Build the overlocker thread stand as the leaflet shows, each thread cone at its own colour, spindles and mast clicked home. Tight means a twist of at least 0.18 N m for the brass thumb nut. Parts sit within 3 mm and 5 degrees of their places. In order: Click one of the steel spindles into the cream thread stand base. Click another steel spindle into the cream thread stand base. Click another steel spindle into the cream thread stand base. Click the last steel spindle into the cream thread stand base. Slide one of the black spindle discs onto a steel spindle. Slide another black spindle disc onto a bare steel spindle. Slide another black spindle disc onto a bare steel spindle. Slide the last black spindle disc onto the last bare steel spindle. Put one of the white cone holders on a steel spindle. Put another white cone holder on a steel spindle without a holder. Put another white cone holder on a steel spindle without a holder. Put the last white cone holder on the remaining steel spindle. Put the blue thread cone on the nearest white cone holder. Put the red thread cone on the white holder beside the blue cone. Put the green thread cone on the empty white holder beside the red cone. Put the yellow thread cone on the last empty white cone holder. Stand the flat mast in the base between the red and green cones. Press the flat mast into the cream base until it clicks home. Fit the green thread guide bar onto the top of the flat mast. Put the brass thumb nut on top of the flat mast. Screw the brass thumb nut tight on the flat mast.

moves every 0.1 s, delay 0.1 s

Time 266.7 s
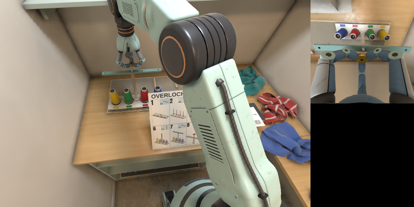C554 R473605381500600500408500539021t500481632i516508632m484508632e516538306

hold
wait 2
R500502498
R499504497
R499504497
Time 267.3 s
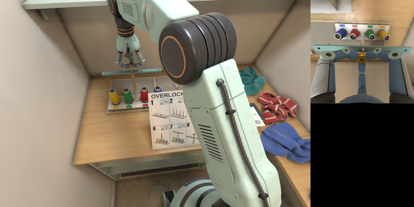C554 R473606380500600500408500539021t500481632i516508632m484508632e516537305

R500505497
R500504497
R499504498
R499504499
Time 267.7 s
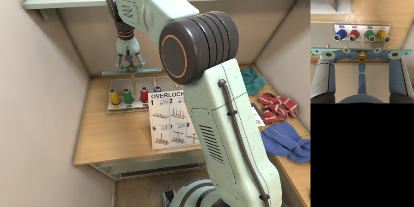C554 R473608379500600500408500539021t500481632i516508632m484508632e516537305

R500503500
R500502501
R500502501
R500502500
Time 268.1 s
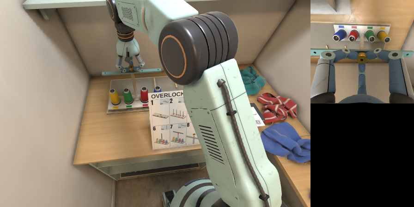C554 R473609379500600500408500539021t500481632i516508632m484508632e516537305

R500502500
hold
hold
hold
R500502499
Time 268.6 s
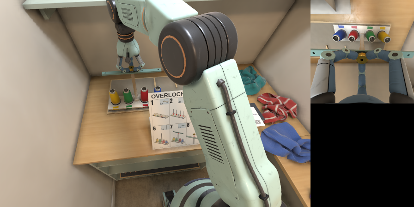C554 R473609379500600500408500539021t500481632i516508632m484508632e516537305

R500503499
R500503500
R500503500
hold
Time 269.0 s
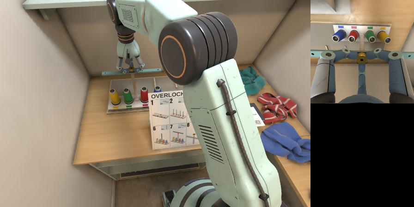C554 R473611379500600500408500539021t500481632i516509632m484508632e516537305

hold
R500500500500499500500t500503498i493497496m505498498
R500500500500498500500t500501499i498499498m502499499
R500500499500492500500t500499500i501500500m499500500
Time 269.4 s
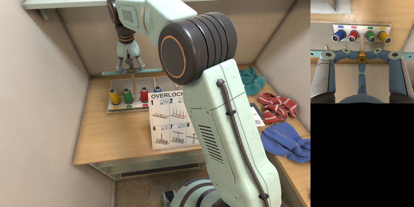C554 R473611379500600500408500538021t500481632i516509632m484508632e516537305

R500500499500483500500t500497500i503501500m498501500
R500500500500470500500t500496500i504502500m497502500
R500500500500459500500i503501500
R501500500500453501500t500499500i502501500m498502500
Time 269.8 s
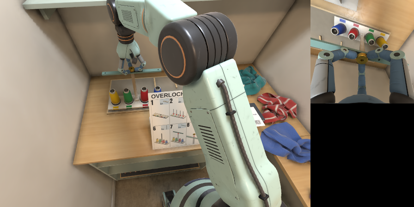C554 R473611379500600500400500496029t500477632i520511633m481510632e516537305

R501500500500452501500i501501500
R501500500500453500500t500500501m499502500
R500499500500453500500
R500500500500453500500
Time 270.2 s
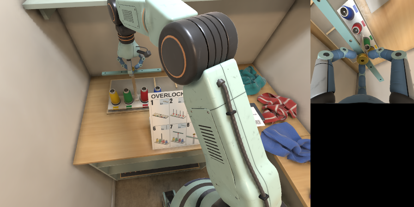C554 R473611379500600500428500431031t500476632i521512633m480512633e516537305

R500500500500453501500
R500500500500453501500
R500499500501452501500
R500500500501453500500
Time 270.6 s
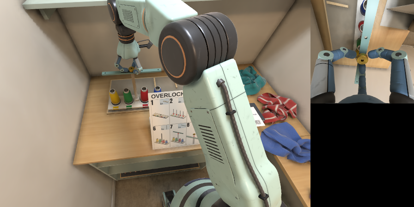C554 R473611379500600500492500400031t500476633i521512633m479512633e517537305

R501500500500457500500
R500500500500472500500
hold
R500500500
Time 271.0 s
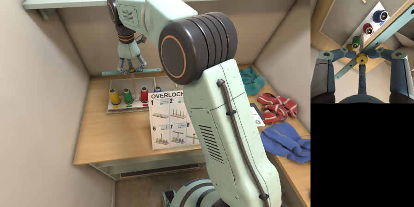C554 R473611379500600500533500406031t500476633i521512633m479512633e516537305

hold
Rt500505500i495498500m504497500
hold
R499500499500502500500t500505500i495497500m504498500
R499500499500509500500t500499500i496497500m500501500
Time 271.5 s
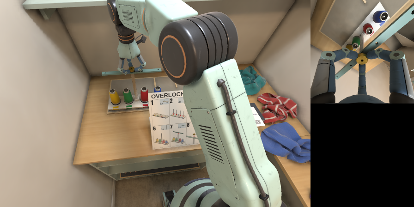C554 R473611379500600500532500405024t500480633i517510633m482510633e516537305

R500500500500518500500t500499499i499499499m501499499
R500500500500533500500t500502498i497499497m503497498
R499500500500547500500t500504497i495498496m506496496
R499500500500554500500t500503498m505497497
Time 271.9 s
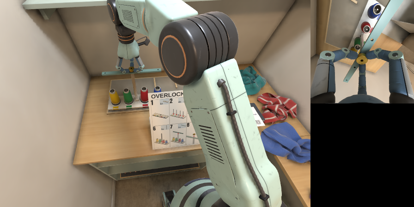C554 R473611379500600500484500401022t500480632i516508632m483510632e516537305

R500500500500554499500
R500499500499555499500t500503499i493498497m505497497
R499499500499555500500m506496497
R500500500500555500500t500504498i492498496m506496496
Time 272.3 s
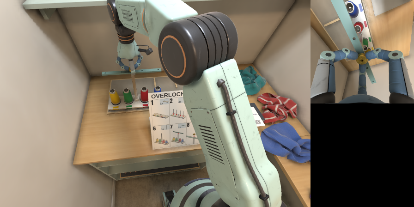C554 R473611379500600500417500445021t500481632i516508632m484510632e516537305

R500500500500555499500
R500500500500555499500
R500500501500555499500
R500499500500555500500
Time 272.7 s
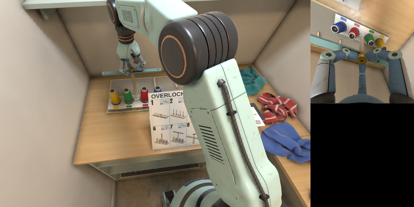C554 R473611379500600500403500525021t500481632i516508632m484510632e516537305

R500500500500555500500
R501500500499556500500
R501499500499555500500
R500500500500555499500
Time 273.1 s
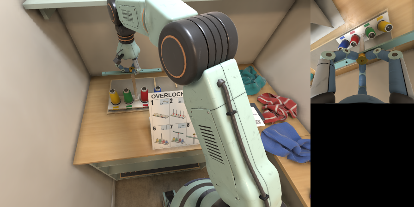C554 R473611379500600500454500589021t500481631i516508632m484510632e517537305

R501500500500554499500
R501499500500555500500
R501500500500556500500
R501500500500555500500
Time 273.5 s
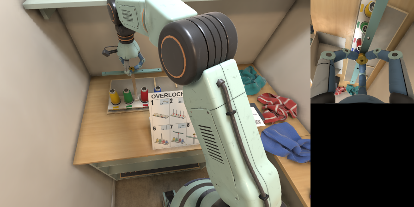C554 R473611379500600500535500594021t500481631i516508632m484510632e516537305

R500499499500555499500
R500500499500556499500
R500500499500555500500
R501499499500554500500
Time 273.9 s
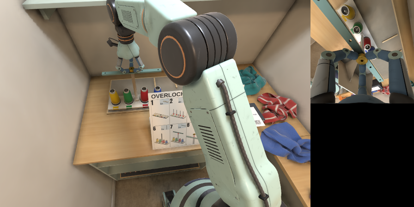C554 R473611379500600500588500547021t500481631i516508632m484510632e516537305

R500500499500555500500
R500500499500555500500
R500499499500554499500
R500500499499548499500
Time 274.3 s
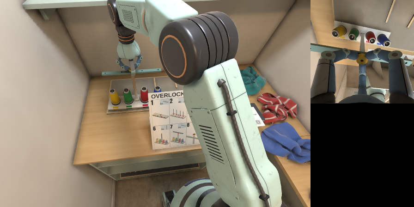C554 R473611379500600500590500457021t500481631i516508632m484510632e516537305

R499500499500539500500
R499499499500524500500
hold
hold
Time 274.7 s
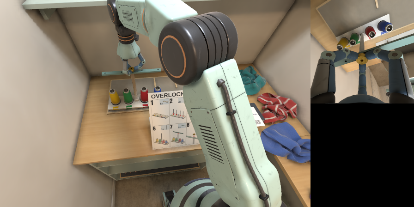C554 R473611379500600500568500426021t500481631i516508632m484510632e516537305

hold
Rt500502499i496499498m503498498
R499500499500497500500t500501500i499500500m501500500
R499500499500491500500t500498500i502501500m498501500
R500500500500482500500t500496500i503502500m496502500
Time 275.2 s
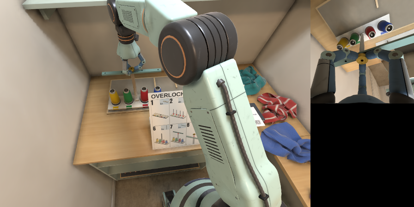C554 R473611379500600500572500430023t500480632i517508632m483510632e516537305

R500500500500467500500
R500500500500453501500m498501500
R500500500500446501500i502502500
R500500500501446501500
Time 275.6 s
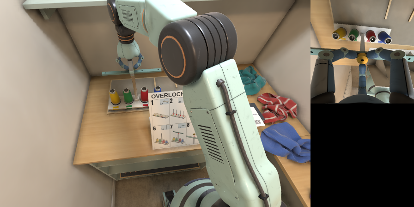C554 R473611379500600500599500487029t500477632i519510632m480512632e516537305

R500500500501447501500m499500500
R500499500500445500500t500499501
R500499500500447500500
R500500500500446501500i500501500
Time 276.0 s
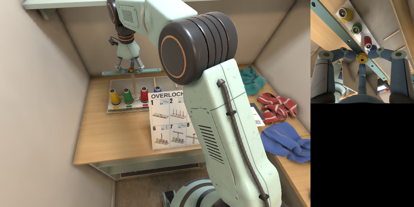C554 R473611379500600500578500563031t500476632i521511632m479512632e516537305

R500500500500446501500
R500500500500446500500
R500500500500446500500
R500500500500446501500
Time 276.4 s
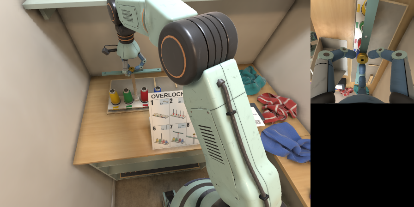C554 R473611379500600500507500600032t500476633i521512632m479512632e516537305

R500500500500447501500
R500500500500447500500
R500500500500447500500
R500500500500445501500
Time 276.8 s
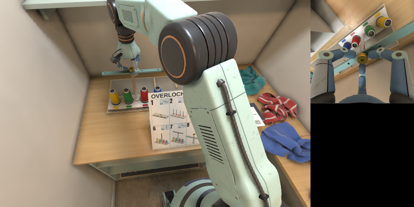C554 R473611379500600500432500573032t500476633i521512632m479512632e516537305

R500500500500446501500
R500500500501446500500
R500500500501447500500
R500500500500447501500
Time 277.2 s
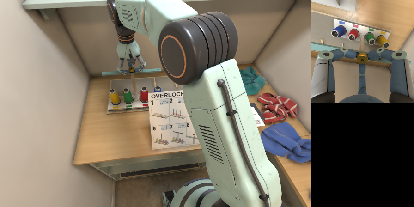C554 R473611379500600500400500501032t500476633i521512632m479512632e516537305

R500500500500446501500
R500500500500446500500
R500499500500446500500
R500500500500446500500
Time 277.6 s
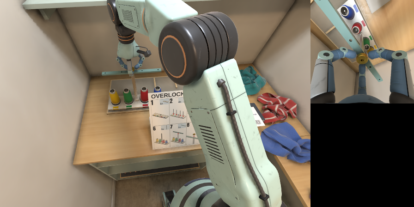C554 R473611379500600500431500428032t500476633i521512632m479512632e516537305

R500500500500447501500
R500500500500446501500
R500500500501445501500
R500500500501449500500
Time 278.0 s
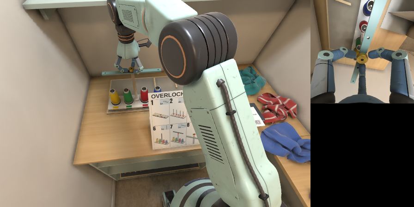C554 R473611379500600500505500400032t500476633i521512632m479512632e516537305

R500500500500469500500
R500500500500490500500
hold
hold
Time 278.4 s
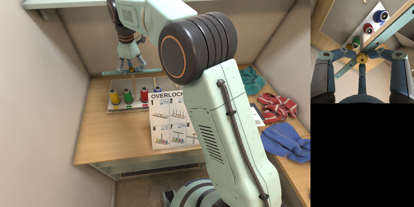C554 R473611379500600500533500406032t500476633i521512632m479512632e516537305

Rt500505500i496497500m504498500
R500501500500502500500
R500501500500509500500t500505500
R500501500500518500500t500501500i496498500m504498500
R500500500500533500500t500499500i499500500m499500500
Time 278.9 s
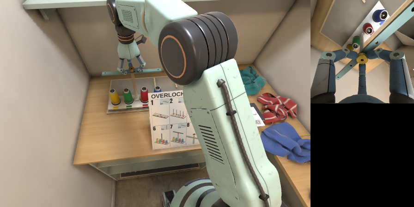C554 R473611379500600500523500403024t500480633i517510633m483510632e516537305

R500500500500547500500t500501498i497499498m502499498
R500500500500554500500t500504497i494498496m504497497
R500500500499554499500t500505497i493496495m507496496
R500500500499556499500i493497496
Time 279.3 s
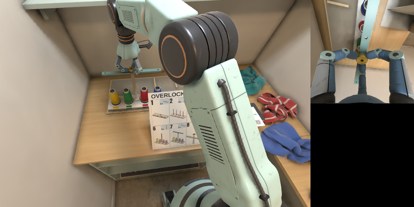C554 R473611379500600500456500410022t500481632i517508632m483510632e516537305

R499500500500556500500
R500499500500554500500
R500499500500556499500
R500500500500555499500
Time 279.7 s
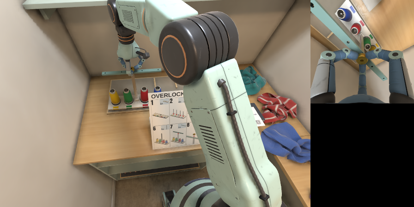C554 R473611379500600500403500474021t500481631i517508632m484510631e516537305

R500500500500555500500
R500499500499555500500m505496497
R500499500499554500500
R500500500500554499500i493499496
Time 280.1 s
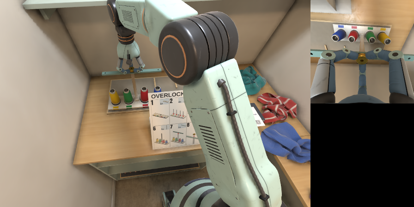C554 R473611379500600500416500554021t500481632i516508632m484510631e516537305

R501500500500555499500
R501500500500554500500
R501500500500555500500
R501499500500555500500
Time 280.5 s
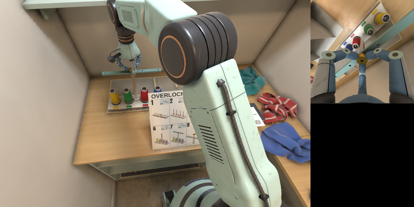C554 R473611379500600500483500598021t500481631i516508632m484510631e516537305

R500500500499555500500
R500500499499555500500
R501500499500556499500
R501500499500555499500
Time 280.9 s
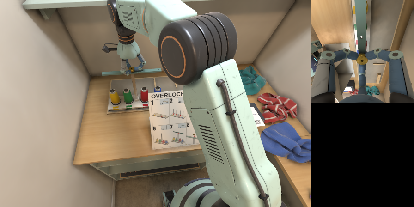C554 R473611379500600500562500579021t500481631i516508632m484510631e516537305

R500499499500555499500
R500500499500554500500
R500500499500555500500
R500499499500555499500
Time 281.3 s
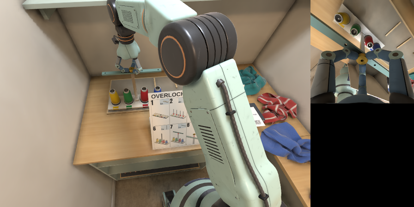C554 R473611379500600500600500508021t500481631i516508632m484510631e516537305

R500500499500555499500
R500500499500549500500
R500499499500540500500
R499499499500523500500
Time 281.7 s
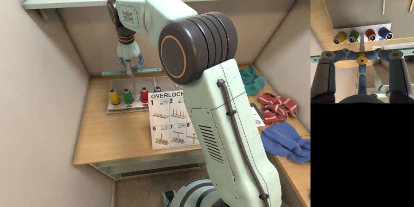C554 R473611379500600500577500436021t500481631i516508632m484510632e516537305

R499500500500507500500
hold
hold
Rt500501499i496499498m503498498
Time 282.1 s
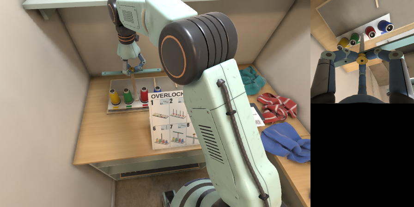C554 R473611379499600500568500427021t500481631i516508632m484510632e516537305

R500499499500498500500t500500501i499500500m501500500
R500499499500491500500t500498500i502501500m498501500
R499500500500483500500t500496500i503502500m497502500
R499500500500467500500t500497499
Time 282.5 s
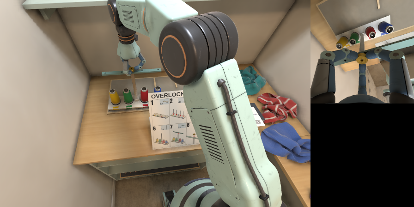C554 R473611379500600500577500436025t500479632i518509632m482511632e516537305

R500500500501453500500
R501500500501448500500t500499500i501501500
R500500500500446501500t500499501m499500501
R500500500500446501500i501501501
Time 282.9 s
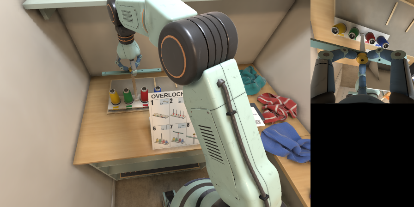C554 R473611379500600500600500507030t500477632i520511632m481512632e516537305

R500500500500446500500m499500501
R500500500500447500500m499500500
R500500500500447501500
R500500500500446501500i500501500
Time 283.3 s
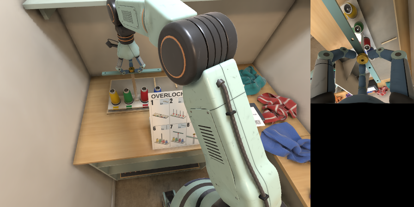C554 R473611379500600500563500577031t500476632i520511633m480512633e516537305

R500500500500447500500
R500500500500447500500
R500500500500446501500
R500500500500447501500
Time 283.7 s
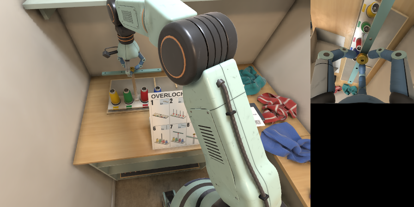C554 R473611379500600500486500599031t500476632i520512633m479512632e516537305

R500499500500447500500
R500499500500447500500
R500500500500447501500
R500501500500447501500
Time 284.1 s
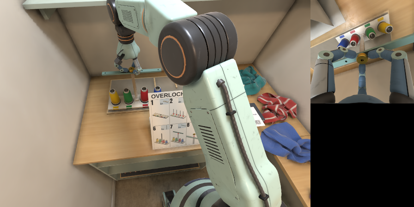C554 R473611379500600500425500567031t500476632i520512633m479512632e516537305

R500500500500446500500
R500500500500446500500
R500500500500447501500
R500500500500446501500
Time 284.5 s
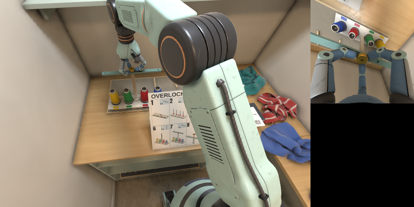C554 R473611379500600500402500480031t500476632i520512633m479512632e516537305

R500500500501447501500
R500500500501446500500
R500499500500447500500
R500500500500446501500
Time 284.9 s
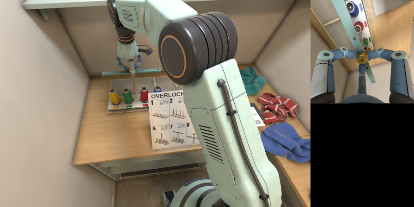C554 R473611379500600500447500415031t500476632i520512633m479512632e516537305

R500500500500446501500
R500500500501447500500
R500500500501450500500
R500500500500469500500
